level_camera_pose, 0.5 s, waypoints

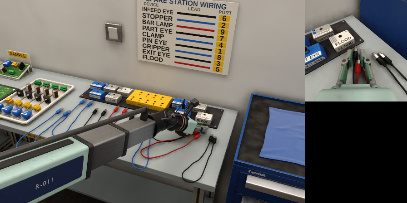R 209 732 1014, 70 50 50, 58 0 -81, 21. Base. Camera 753, 1 52 86, 100 -1 0
R552683504570550550558500419021 B500500500

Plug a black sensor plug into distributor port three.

R552683504570550550558500419000
